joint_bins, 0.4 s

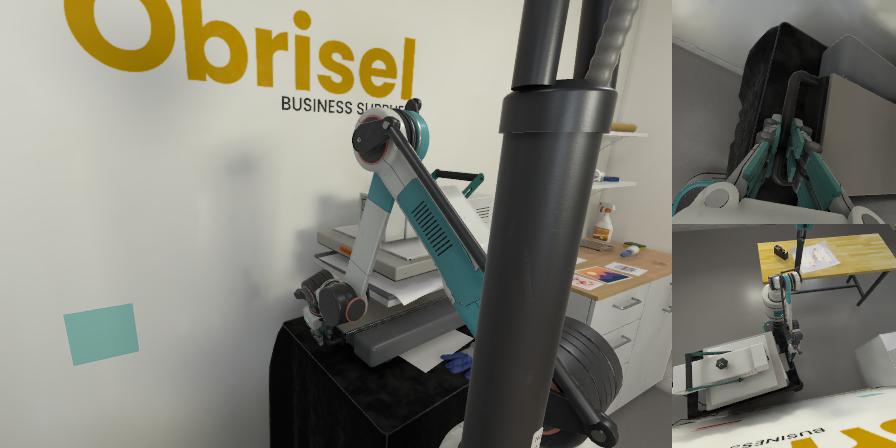R joints -5 46 162 -20 66 4, 661 -30 965, 43 -27 -86, 2 -95 31, 15. Torso joints 254. Camera -122 421 1545, 82 -52 -24, -53 -85 2

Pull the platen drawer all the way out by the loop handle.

101 130 124 117 138 156 15 128
